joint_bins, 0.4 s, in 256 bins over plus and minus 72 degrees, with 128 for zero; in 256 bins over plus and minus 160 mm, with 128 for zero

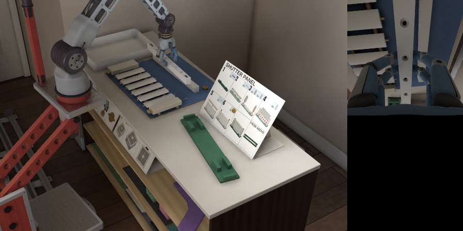R joints -2 42 102 -1 34 13, 814 22 132, 4 -1 -100, 98 -17 4, 21, tips 18 -18 145, 18 19 146, -18 19 146, -18 -18 145. Torso joints 494. Base. Camera -585 -1760 1404, 51 63 -58, 78 -63 0

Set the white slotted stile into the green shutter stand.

141 115 140 127 124 121 12 128 128 128 128 128 128 128 128 128 128 128 128 128 128 128 128
